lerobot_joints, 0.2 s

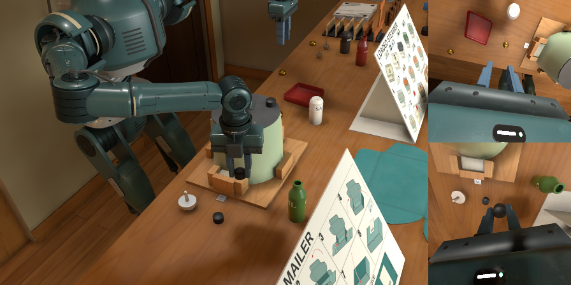R joints 96 41 -104 86 -84 80 -66, 522 -222 140, 0 1 -100, 94 34 0, 27. L joints 106 58 -94 108 -79 97 -130, 427 268 256, -1 1 -100, 0 -100 -1, 30. Torso joints 394. Base. Camera 882 -836 761, -45 66 -60, 86 50 -10
{"right_j1.pos": 96.0, "right_j2.pos": 40.5, "right_j3.pos": -104.3, "right_j4.pos": 85.8, "right_j5.pos": -84.0, "right_j6.pos": 79.8, "right_j7.pos": -65.9, "right_grip.pos": 24, "left_j1.pos": 105.8, "left_j2.pos": 58.4, "left_j3.pos": -93.6, "left_j4.pos": 108.2, "left_j5.pos": -78.8, "left_j6.pos": 97.4, "left_j7.pos": -129.8, "left_grip.pos": 28, "t1.pos": 393.8, "forward.pos": 0.0, "left.pos": 0.0, "turn_left.pos": 0.0}

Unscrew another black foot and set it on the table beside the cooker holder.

{"right_j1.pos": 91.3, "right_j2.pos": 41.6, "right_j3.pos": -106.1, "right_j4.pos": 83.2, "right_j5.pos": -86.8, "right_j6.pos": 74.5, "right_j7.pos": -39.6, "right_grip.pos": 0, "left_j1.pos": 105.5, "left_j2.pos": 58.5, "left_j3.pos": -93.8, "left_j4.pos": 108.4, "left_j5.pos": -79.1, "left_j6.pos": 97.0, "left_j7.pos": -129.8, "left_grip.pos": 28, "t1.pos": 396.9, "forward.pos": 0.0, "left.pos": 0.0, "turn_left.pos": 0.0}
